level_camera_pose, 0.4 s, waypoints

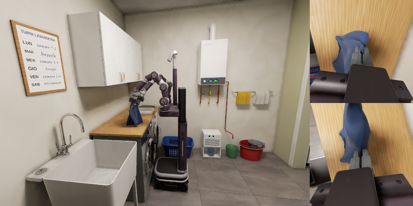R -242 364 1747, -40 78 -49, -92 -31 26, 7. L -290 369 1583, -33 94 -9, -91 -30 27, 7. Base. Camera 1484, -1 19 98, 100 3 0
R440591687460578451408469526007 L427592646467594491409470527007 B500500500

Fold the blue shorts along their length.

R444579685457576451410463523004 L433580643461592492410464524005
